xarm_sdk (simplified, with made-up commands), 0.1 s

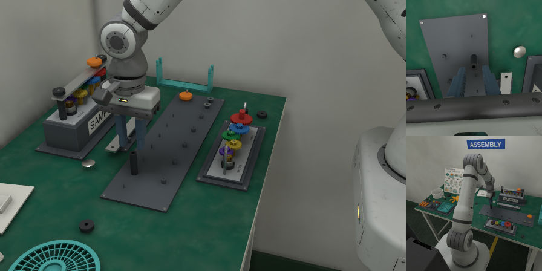R 615 35 81, 0 0 -100, 100 -3 0, 28. Base. Camera 307 709 568, 19 -82 -54, -97 -25 3
arm.set_servo_cartesian([614.6, 35.2, 81.3, 180.0, 0.3, 88.2])
arm.set_gripper_position(214)
base.move(0.0, 0.0, 0.0)

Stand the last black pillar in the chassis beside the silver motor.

arm.set_servo_cartesian([614.7, 35.3, 76.0, 180.3, 0.0, 88.3])
base.move(0.1, 0.0, 0.0)
